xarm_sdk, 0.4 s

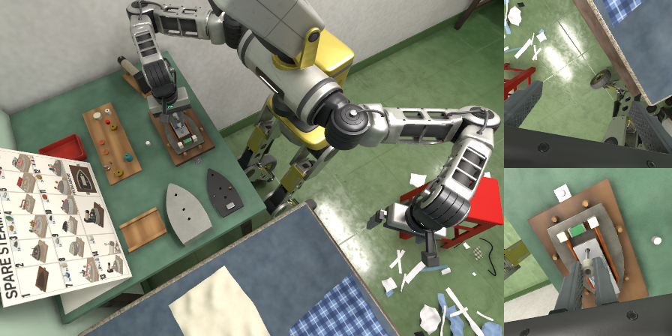R 340 -171 109, 0 0 -100, 95 -33 0, 14. L 90 479 147, 0 0 -100, 57 -82 0, 110. Base. Camera 463 395 863, -25 -35 -90, -79 61 -1
right.set_servo_cartesian([340.0, -171.3, 109.1, 180.0, -0.3, 71.0])
right.set_gripper_position(110)
left.set_servo_cartesian([89.5, 479.1, 146.6, 180.0, 0.1, 35.0])
left.set_gripper_position(850)
base.move(0.0, 0.0, 0.0)

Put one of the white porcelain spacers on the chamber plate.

right.set_servo_cartesian([340.0, -171.2, 100.6, 180.0, -0.3, 71.0])
right.set_gripper_position(3)
left.set_servo_cartesian([89.6, 479.0, 146.6, 180.0, 0.1, 35.0])
